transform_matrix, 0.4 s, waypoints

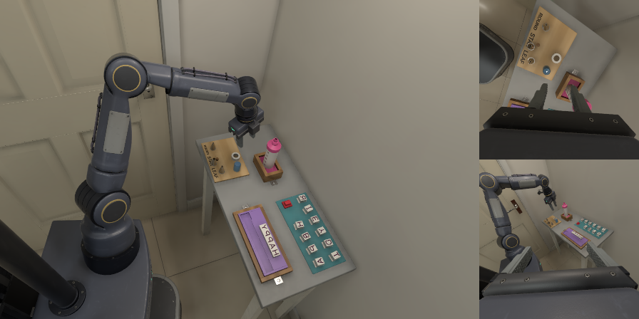R 344 -179 395, 21 86 -46, 94 -31 -14, 110. L 472 443 168, 14 11 -98, 77 62 17, 46. Base. Camera 307 -240 944, 14 60 -79, 99 -8 11
right matrix: 0.261 0.942 0.213 0.344 0.403 -0.307 0.862 -0.179 0.877 -0.139 -0.460 0.395; gripper: 0.110
left matrix: -0.628 0.767 0.136 0.472 0.779 0.618 0.109 0.443 0.000 0.174 -0.985 0.168; gripper: 0.046
base: 0.000 0.000 0.000

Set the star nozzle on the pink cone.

right matrix: 0.261 0.942 0.213 0.344 0.403 -0.307 0.862 -0.179 0.877 -0.139 -0.459 0.395
left matrix: -0.966 0.160 0.204 0.423 0.195 0.967 0.163 0.446 -0.171 0.197 -0.965 0.131; gripper: 0.041
